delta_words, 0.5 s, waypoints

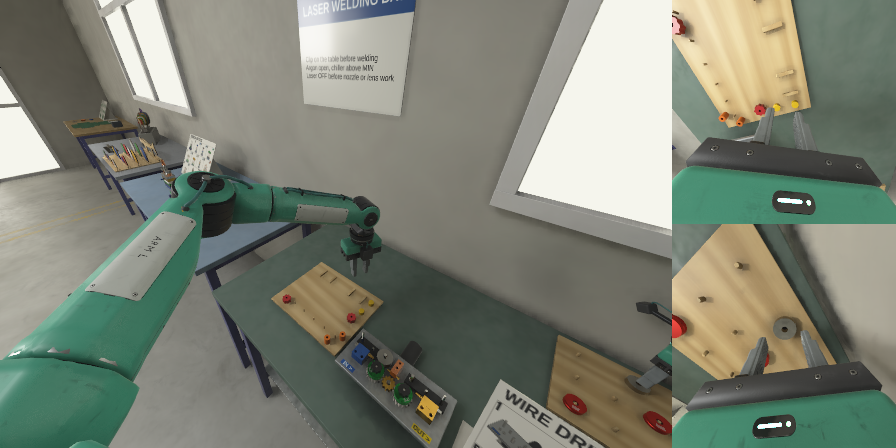R 755 625 284, 0 100 1, 92 0 40, 49. L 72 536 553, 1 100 -1, 93 0 37, 29. Base. Camera 689, 0 55 84, 100 0 0

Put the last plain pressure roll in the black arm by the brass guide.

R right 3 down 35 near 1 tipnear 1 L right 0 B500500500
